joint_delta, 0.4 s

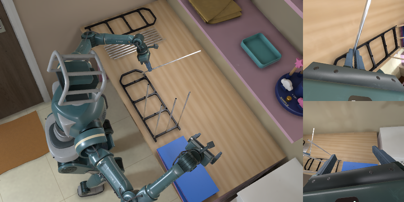R joints 111 75 -69 87 -76 77 -9, 513 -413 446, 74 36 -57, 44 -90 0, 110. L joints 45 59 -40 99 -92 75 5, 502 262 96, 25 -48 -84, -44 -83 34, 7. Torso joints 309. Base. Camera 8 -785 1728, 23 44 -87, 94 -32 8

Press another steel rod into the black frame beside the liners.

L456399533497552366281493
